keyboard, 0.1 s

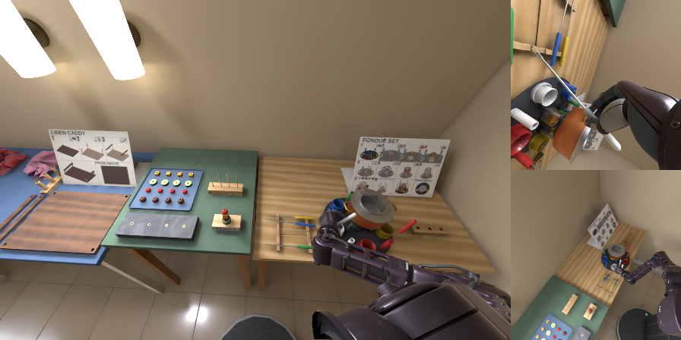R 297 628 319, 83 50 24, -33 10 94, 8, tips 13 28 105, 18 50 106, 3 48 105, -10 44 103, -23 45 92. Base. Head -17 47. Camera 821, 0 73 68, 100 0 0

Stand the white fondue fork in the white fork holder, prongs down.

> d11 r7 s2 i1 q2 l4 x8 thumb -1 0 1
